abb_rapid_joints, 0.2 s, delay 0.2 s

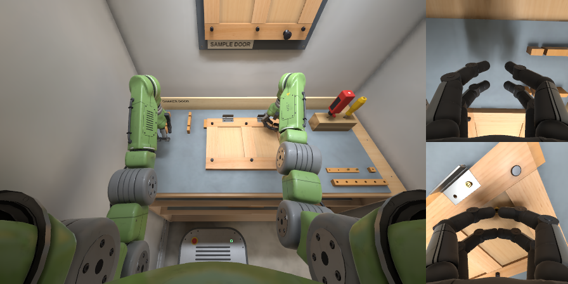R joints 11 22 56 25 133 129 -114, 614 -297 58, 0 0 -100, -55 -84 0, 3, tips 19 -9 131, 18 9 131, -18 6 130, -18 -6 130. L joints 3 -5 85 33 120 147 -63, 535 218 102, 0 0 -100, 100 0 0, 22, tips 19 19 146, 18 -19 147, -18 -20 147, -18 20 146. Torso joints 697. Base. Head 0 56. Camera 105 0 681, 56 0 -83, 0 -100 0
T_ROB_R: MoveAbsJ [10.6,22.2,55.9,24.9,133.3,129.4,-113.9], vmax, fine, tool0;
T_ROB_R: g_MoveTo 2.8;
T_ROB_R: Set_thumb [18.9,-9.4,131.3];
T_ROB_R: Set_index [18.4,9.4,131.1];
T_ROB_R: Set_middle [-18.4,6.3,130.2];
T_ROB_R: Set_ring [-18.4,-5.7,130.2];
T_ROB_L: MoveAbsJ [2.7,-5.3,85.1,32.9,120.4,147.4,-62.6], vmax, fine, tool0;
T_ROB_L: g_MoveTo 22.4;
T_ROB_L: Set_thumb [18.5,19.4,146.5];
T_ROB_L: Set_index [18.4,-19.1,146.8];
T_ROB_L: Set_middle [-18.4,-19.6,146.7];
T_ROB_L: Set_ring [-18.4,19.9,146.5];
Set_torso [696.9];
Set_base [0.0,0.0,0.0];
Set_head [-0.1,56.0];

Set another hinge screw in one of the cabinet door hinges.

T_ROB_R: MoveAbsJ [5.3,34.5,43.9,21.0,137.9,122.9,-115.2], vmax, fine, tool0;
T_ROB_R: g_MoveTo 0.0;
T_ROB_R: Set_thumb [18.8,-4.9,128.7];
T_ROB_R: Set_index [18.4,3.1,127.5];
T_ROB_R: Set_middle [-18.4,1.8,128.0];
T_ROB_R: Set_ring [-18.4,-1.2,127.9];
T_ROB_L: MoveAbsJ [2.7,-5.5,85.3,33.0,120.3,147.5,-62.7], vmax, fine, tool0;
T_ROB_L: g_MoveTo 22.5;
T_ROB_L: Set_thumb [18.5,19.3,146.7];
T_ROB_L: Set_index [18.4,-19.4,147.3];
T_ROB_L: Set_middle [-18.4,-19.9,146.8];
T_ROB_L: Set_ring [-18.4,20.0,146.4];
